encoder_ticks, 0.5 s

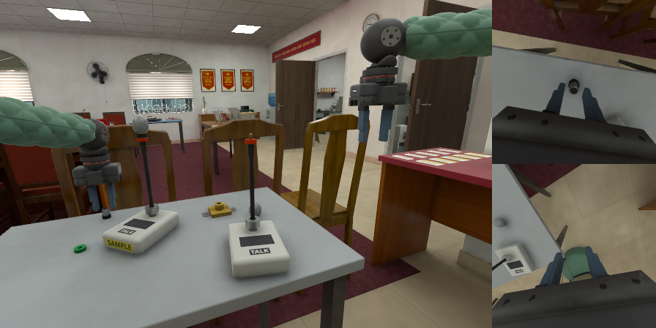R joints 116 51 -103 118 107 -89 -105, 658 -201 233, 0 0 -100, -17 -98 0, 42. L joints 104 46 -118 71 105 -76 20, 941 476 40, 0 0 -100, 0 -100 0, 34. Torso joints 497. Camera 205 247 316, 93 -27 -25, -28 -96 -3
3367,2628,881,3390,3271,1031,854,42,3228,2574,707,2851,3242,1181,2281,34,497

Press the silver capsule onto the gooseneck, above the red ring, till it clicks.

3367,2628,882,3391,3271,1031,855,42,3218,2572,700,2850,3242,1197,2281,34,497
